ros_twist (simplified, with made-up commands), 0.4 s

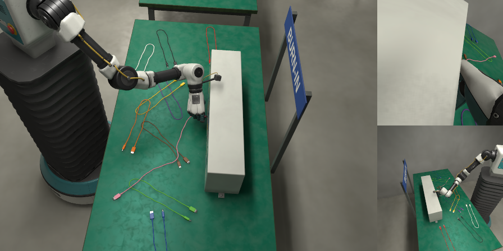R 287 -647 39, 12 -19 -98, -83 -56 0, 0, tips 18 35 106, 19 54 109, 7 45 62, -10 43 56, -22 41 51. Base. Camera -531 -1156 1344, 47 34 -82, 62 -79 3

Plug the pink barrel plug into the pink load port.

twist: {linear: {x: 0.004, y: 0.001, z: -0.001}, angular: {x: -0.01, y: -0.02, z: -0.05}}
gripper: {position: 0.000}
thumb: {thumb_x: 0.000, thumb_y: 0.000, thumb_z: 0.000}
index: {index_x: 0.000, index_y: -0.002, index_z: -0.003}
middle: {middle_x: 0.000, middle_y: 0.000, middle_z: 0.000}
ring: {ring_x: 0.000, ring_y: 0.000, ring_z: 0.000}
little: {little_x: 0.000, little_y: 0.000, little_z: 0.000}
cmd_vel: {linear: {x: 0.000, y: 0.000}, angular: {z: 0.000}}
